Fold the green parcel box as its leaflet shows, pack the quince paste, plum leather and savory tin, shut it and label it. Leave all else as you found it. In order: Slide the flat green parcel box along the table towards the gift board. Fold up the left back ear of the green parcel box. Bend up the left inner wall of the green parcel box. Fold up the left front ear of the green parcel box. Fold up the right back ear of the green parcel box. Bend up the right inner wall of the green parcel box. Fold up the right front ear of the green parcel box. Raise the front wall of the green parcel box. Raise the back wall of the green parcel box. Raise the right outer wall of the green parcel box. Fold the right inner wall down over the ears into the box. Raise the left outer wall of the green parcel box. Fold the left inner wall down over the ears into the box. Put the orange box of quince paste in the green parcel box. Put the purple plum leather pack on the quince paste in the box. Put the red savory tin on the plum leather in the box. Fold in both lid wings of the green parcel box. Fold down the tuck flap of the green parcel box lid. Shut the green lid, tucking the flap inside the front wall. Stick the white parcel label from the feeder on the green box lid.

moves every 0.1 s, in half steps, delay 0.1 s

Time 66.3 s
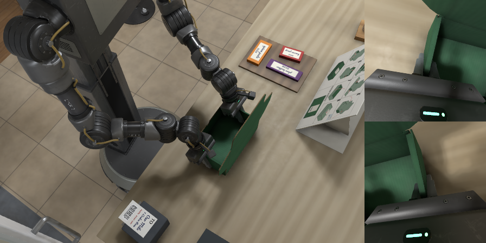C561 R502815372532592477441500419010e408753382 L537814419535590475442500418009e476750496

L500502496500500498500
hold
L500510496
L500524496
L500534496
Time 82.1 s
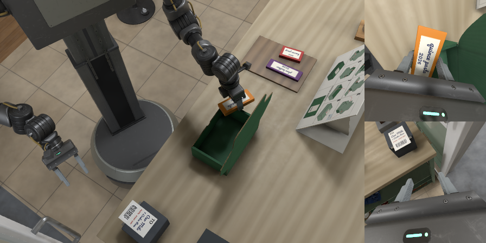C561 R386786352543569442419500441065e291736411 L527792420518598496540489409057e483752489

L457502387512520515500
L453502389511518515500
L459500413507514511500
L476500455
hold
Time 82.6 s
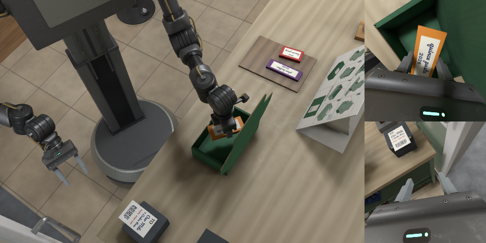C561 R386786352543570442419500441065e291736411 L517793397509600503528500404057e482746466

hold
hold
hold
hold
hold
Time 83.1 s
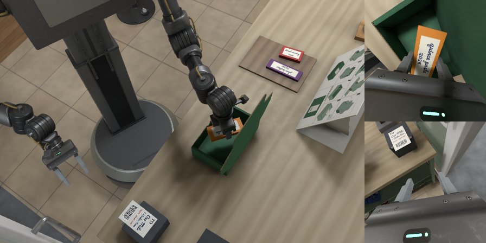C561 R386786352543569442419500441065e291736411 L517793397509600502528500404057e482747466

L502498500
hold
hold
L500500500
hold
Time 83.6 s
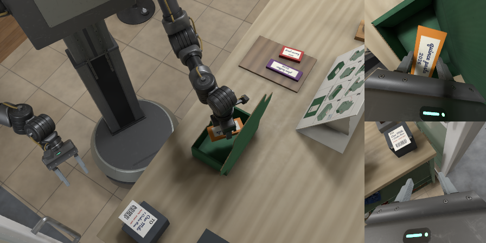C561 R386786352543569442419500441065e291736411 L518793397509600502528500404057e482746466

L500504500
L502526498500498500500
L506550497
L504564496
L502566496
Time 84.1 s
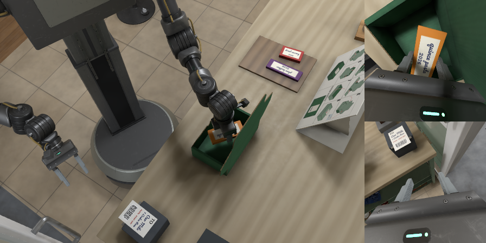C561 R386786352543569442419500441065e291736411 L518801397509600503529500404057e480746464

L500568498500500500500
L500564500
L498546500
L500526500
L500512500
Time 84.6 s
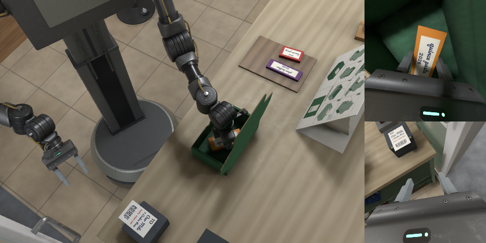C561 R386786352543569442419500441065e291736411 L518815396508600503529500404057e478746461

L500506500500500500517
hold
hold
hold
hold
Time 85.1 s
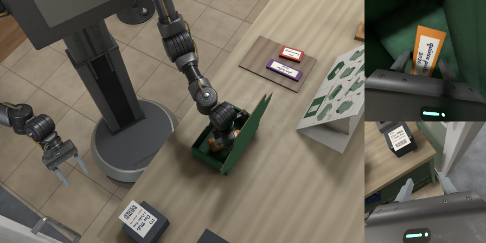C561 R386786352543569442419500441065e291736411 L518816396508600503529500404074e477746461

hold
hold
L500500502
hold
L500500502
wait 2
L500480500
L500458500
L500438500
L500428502
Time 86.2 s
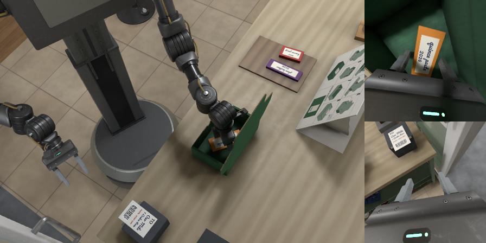C561 R386786352543569442419500441065e291736411 L518811396508600503529500404074e478746463

L500422500
L505426507498502500496
L531450535495510491500
L555474570491522485500
L573492592492528481500
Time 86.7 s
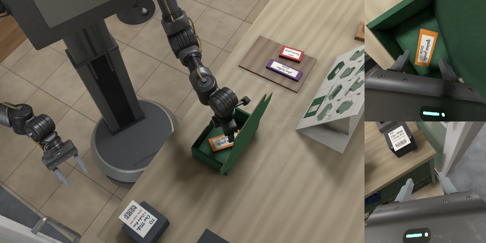C561 R386786352543570442419501441065e291736411 L522795401512599500525497403070e483748473

L577494596492530479500
L575496594494530481500
L575498592495530485500
L575500590499530490500
L575504592501530492500
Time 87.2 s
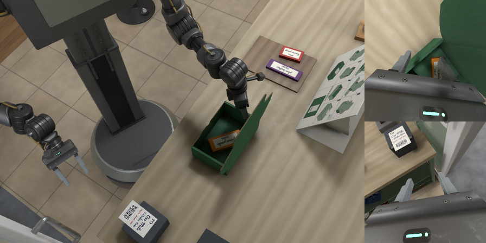C561 R386786352543569442419500441065e291736411 L541793424525596489498489401070e478753489

L575506592505528494500
L573510592506528497500
L575514590508530499500
L573518590510530503500
L575520590512530505500
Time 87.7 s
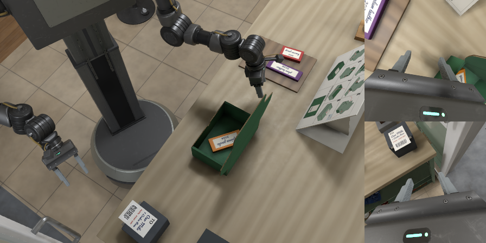C561 R386786352543569442419500441065e291736411 L560796446524596486472493404070e477752485

L575522588513528509500
L575524588515528512500
L575526588514528516500
L573530588513524513500e602458541
L566528583509518511500
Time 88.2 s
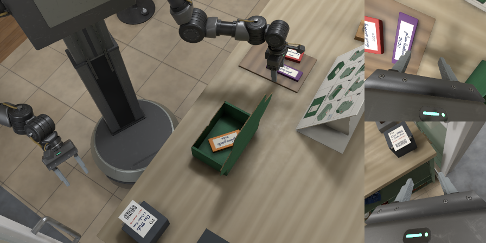C561 R386786352543569442419500441065e291736411 L579802468511599492450499414070e499745489

L540518556505510507500
L516506522
hold
hold
hold
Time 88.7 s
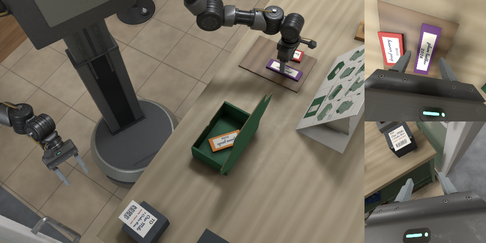C561 R386786352543569442419500441065e291736411 L586805477507600495444500417070e507741493

hold
hold
L500502500
hold
L500500500
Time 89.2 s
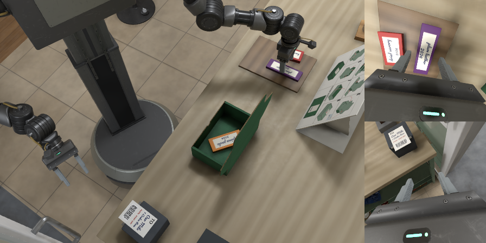C561 R386786352543569442419500441065e291736411 L586806477507600495444500417070e507741493

hold
hold
hold
L498516502
L498532504
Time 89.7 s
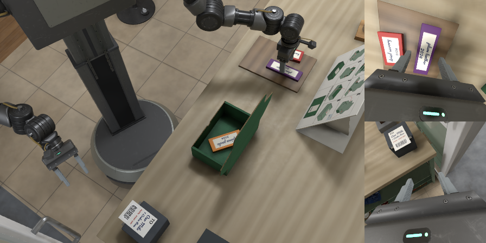C561 R386786352543569442419500441065e291736411 L586806477507600495444500417070e507741493

L498542504
L500538502
L500528500
L500518500
hold
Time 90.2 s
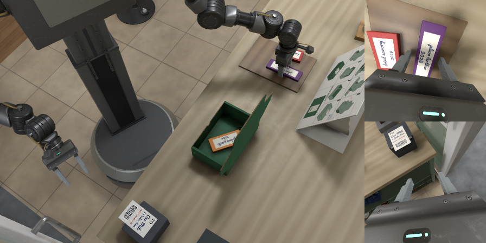C561 R386786352543569442419500441065e291736411 L586814478507600495444500417070e509740495

hold
hold
L498500500500500500497
L500500500500500500496
hold
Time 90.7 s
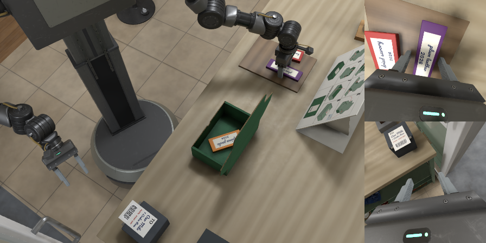C561 R386786352543569442419500441065e291736411 L586815478507600495444500417067e509740495

L500500500
L498500500500500500497
hold
L500500500500500500497
hold
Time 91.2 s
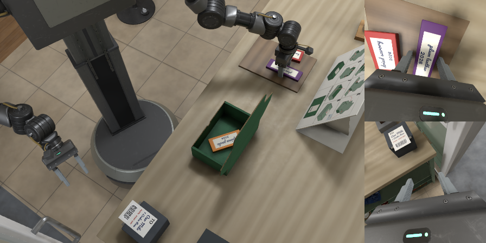C561 R386786352543569442419500441065e291736411 L586815478507600495444500417060e509740495

L500500500500500500497
L500500500
L500500500500500500497
hold
L500498500500500500497
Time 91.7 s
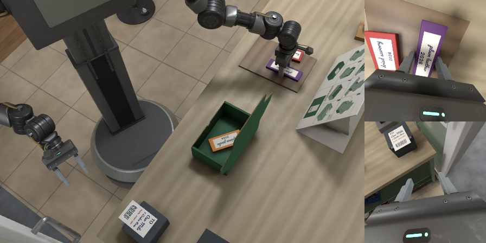C561 R386786352543569442419500441065e291736411 L586815478507600495444500417054e509740495

hold
L500500500500500500497
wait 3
L500494500
L500480500
L491460487498498498500
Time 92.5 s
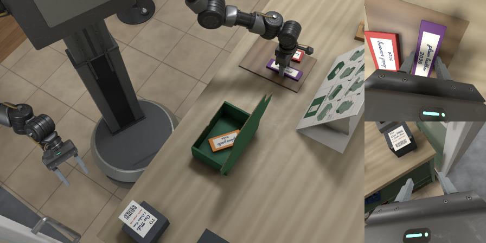C561 R386786352543569442419500441065e291736411 L586814478507600495444500417049e508740495

L473440467496492496500
L453436445493486491500
L441446428489478487500
L434460419488474485500
L432468417487472487500
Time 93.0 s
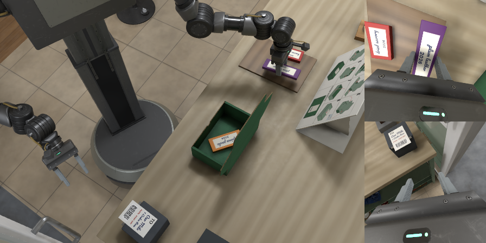C561 R386786352543569442419500441065e291736411 L576801466515598491454499411049e491749487

L432470417487472489500
L432472417489472493500
L432474415490472495500
L432476415492474499500
L430482414494474501500
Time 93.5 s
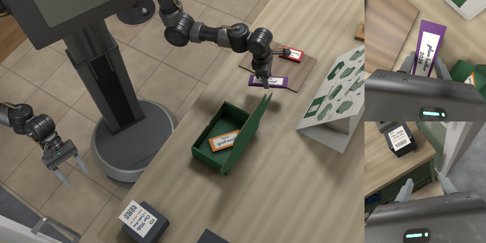C561 R386786352543569442419500441065e291736411 L559794446525596487476493403049e476753488

L432488415496472504500
L430494414495472506500
L430496414497474508500
L430498414499474510500
L433500413503472512500
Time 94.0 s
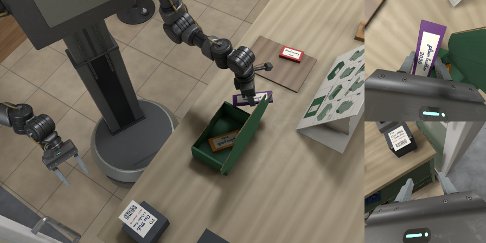C561 R386786352543569442419500441065e291736411 L541792425524597490500490401049e480752489

L431502412505472515500
L429504412508472517500
L428504414508474519500
L433504413508478517500
L447502430505484513500
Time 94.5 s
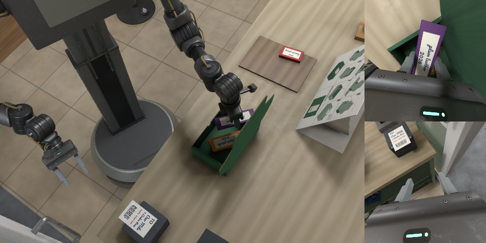C561 R386786352543569442419500441065e291736411 L524793403513599500525497403049e483747470

L472498463
hold
hold
hold
L500500500
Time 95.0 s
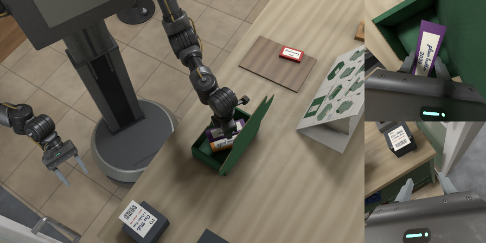C561 R386786352543569442419500441065e291736411 L518793397509600503530500405049e482746465

hold
L498500498
L498498498
hold
hold
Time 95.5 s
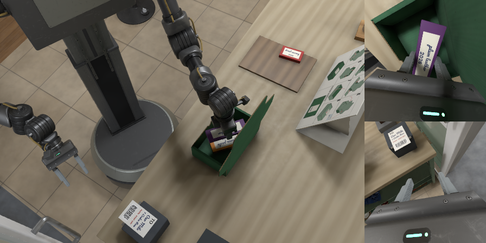C561 R386786352543569442419500441065e291736411 L518793396509600502530500404049e482746465

L500500500
hold
L500504500
L502530498500504500500
L502562496500506500500
